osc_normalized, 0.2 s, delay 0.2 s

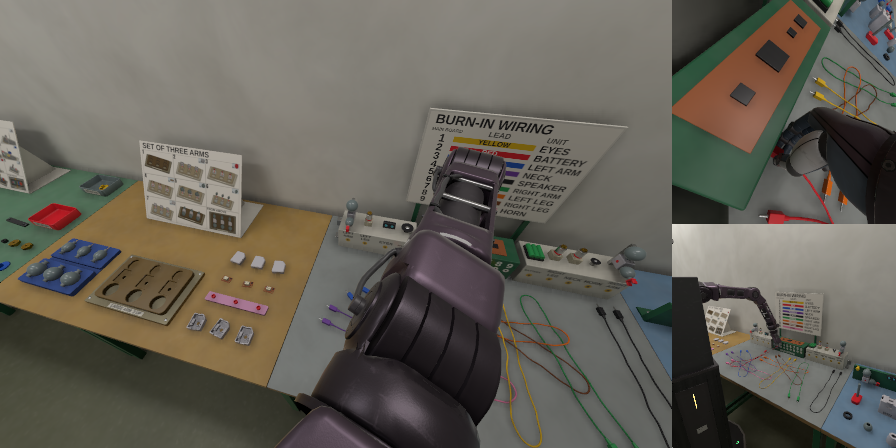R 47 -636 50, 37 2 -93, -92 -12 -37, 4, tips 10 32 104, 19 49 106, 5 48 105, -8 35 47, -18 35 43. Base. Head -60 46. Camera 88 -68 711, 35 -60 -72, -87 -50 0

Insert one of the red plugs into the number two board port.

[-0.013, 0.021, -0.002, 0.000, 0.000, 0.000, 1.00, 0.000, 0.000, 0.000, 0.000, 0.000, 0.000, 0.000, 0.000, 0.000, 0.000, 0.000, 0.000, 0.000, 0.000, 0.000, 0.000, 0.000, 0.000, 0.000, 0.000]
